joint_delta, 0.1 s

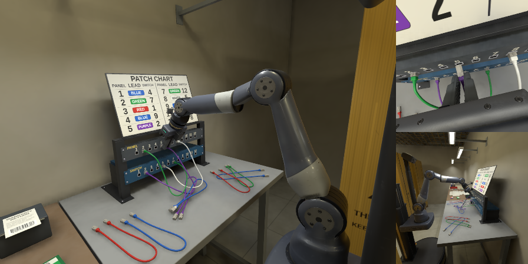R joints -5 30 66 0 49 1, 673 52 1040, 57 4 -82, 7 -100 -1, 10. Torso joints 404. Base. Camera -25 585 1298, 66 -71 -22, -74 -68 -3

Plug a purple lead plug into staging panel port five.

R500508488500504500490
